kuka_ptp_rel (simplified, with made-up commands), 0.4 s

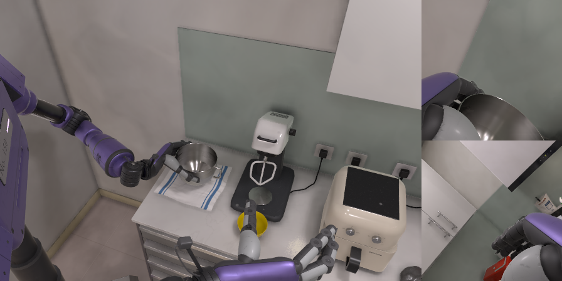R joints 16 30 13 130 -146 59 -88, 790 -444 610, 70 70 -11, 71 -71 2, 168, tips 26 -18 216, 37 182 218, 7 183 219, -22 184 213, -49 181 180. L joints 27 34 -67 112 -31 -94 164, 750 280 131, 86 -19 -47, -21 -98 1, 168, tips 24 25 210, 37 -193 211, 6 -189 216, -22 -188 211, -47 -178 181. Torso joints 685. Camera 449 -864 1334, 24 71 -67, 95 -32 -1

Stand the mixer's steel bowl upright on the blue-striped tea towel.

R: PTP_REL {A1 -0.04, A2 -0.02, A3 -0.01, A4 -0.03, A5 -0.01, A6 -0.06, A7 -0.03}
L: PTP_REL {A1 -5.61, A2 -0.99, A3 5.15, A4 -0.66, A5 -3.85, A6 3.77, A7 -1.71}
